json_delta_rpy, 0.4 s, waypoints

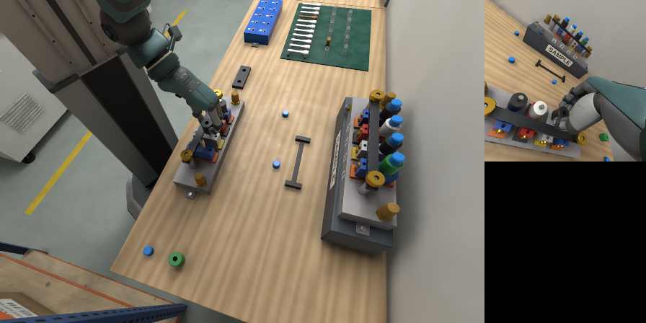R 370 72 114, 0 1 -100, 99 16 0, 21, tips 15 28 124, 21 63 125, 4 64 125. Base. Camera 679 -115 524, -37 34 -86, 73 68 -5

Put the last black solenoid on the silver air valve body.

{"arm": {"position": {"x": -0.3, "y": -0.1, "z": -8.6}, "rotation": {"roll": -0.1, "pitch": 0.0, "yaw": -0.1}, "grip": 0.06, "thumb": {"thumb_x": 0.1, "thumb_y": 8.3, "thumb_z": -2.0}, "index": {"index_x": -0.4, "index_y": -5.4, "index_z": -1.6}, "middle": {"middle_x": 0.3, "middle_y": -3.3, "middle_z": -1.1}}, "base": {"forward": -0.2, "left": 0.0, "turn_left": 0.0}}
